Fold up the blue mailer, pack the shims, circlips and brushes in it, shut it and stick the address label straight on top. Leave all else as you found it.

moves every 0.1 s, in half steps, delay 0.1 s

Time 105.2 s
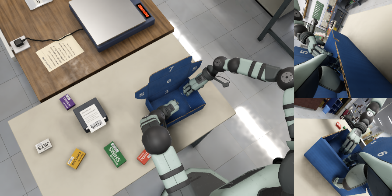C568 R558793379491600499413492451036t513521604i517570605m503571605r489566602e629709357 L530798357495596526419511442029t513481604i518439606m504440605r490439602e508697297

R503516505511500499500t500503500r500499500
R503514505509500502500t500503500
R502512507507502504500t500503500
R502510507509502505500r500499500 Lt507503501
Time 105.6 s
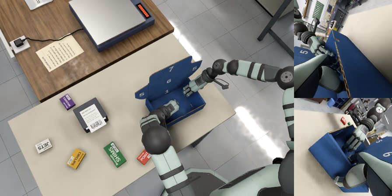C568 R559795380490599508413495451033t513525604i517570605m503571605r489566602e630708357 L531798357495596526419511442029t512481604i518439606m504440605r490439602e508697297

R502510507509500505500t499502500r500499500
R501508508507500504500t499502500r500499500
R500506506507500504500t500503500r500499500
R500504503509500505500t500503500r500499500
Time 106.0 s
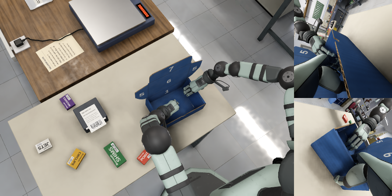C568 R559796381487598514413495450030t513527604i517570605m503571605r489567602e632707357 L531798357495596526419511442029t512481604i518439606m504440605r490439602e508697297

R500502503506500505500t500503500r500499500
Rt500503500r500499500 Lt506503502
Rt500503500
Rt500503500r500499500
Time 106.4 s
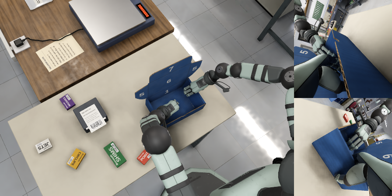C568 R559796381484597517413495450028t513530605i518571605m503571605r490567602e633707357 L531798357495596526419511442029t512481604i518439606m504440605r490439602e508697297

Rt500503498i500496500m500499500
Rt501513494i500490499m500495499r500498500
R499500502t503525487i500483498m500491499r500495499
R499498502t505533480i499477496m500489498r500494499
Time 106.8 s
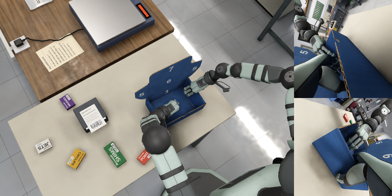C568 R559796381484597517413495450022t513533603i518568605m503568605r490566602e633707357 L531798357495596526419511442030t512482604i518439606m504440605r490439602e508697297

R496494502r500494499
R496492502t505532480i499478495m500491498r500494499
R494490500t505532480m500491498r500494499
R493486499502500501500t505532480i500481495
